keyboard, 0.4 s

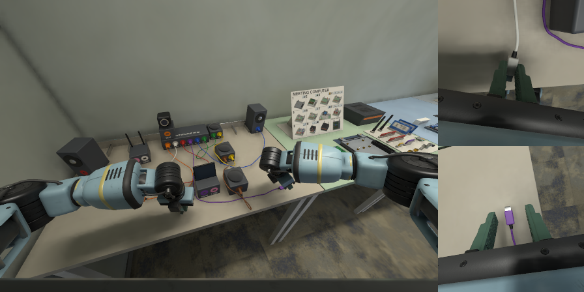R 292 529 385, 55 82 16, 29 -1 -96, 44. L -140 541 276, 1 100 10, 100 -1 -2, 14. Base. Head 0 40. Camera 591, 0 64 76, 100 0 0

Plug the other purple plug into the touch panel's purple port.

L> a28 f3 w7 i1 e16 x14
